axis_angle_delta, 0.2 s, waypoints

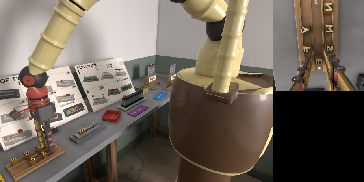R 497 512 893, 0 1 -100, 100 2 0, 28. Base. Camera -107 710 1332, 57 -73 -36, -78 -62 2

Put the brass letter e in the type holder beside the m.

position: 0.0 0.0 0.0; rotation: 0.13 -0.91 -0.38 0.1; gripper: 1.0
base: 0.0 0.0 0.0
